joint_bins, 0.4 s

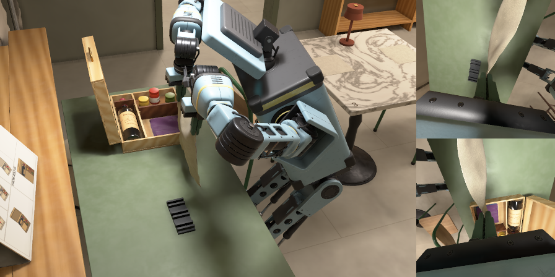R joints 159 24 -105 114 -60 83 159, 399 -77 273, 8 -7 -99, 97 23 6, 2. L joints 151 38 -93 127 113 -88 7, 372 127 274, 14 -1 -99, -98 -17 -13, 2. Torso joints 389. Base. Camera 546 1307 1192, -14 -77 -62, -99 16 3

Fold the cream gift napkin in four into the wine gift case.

129 130 129 134 126 127 132 12 130 124 128 129 130 125 129 0 128 128 128 128
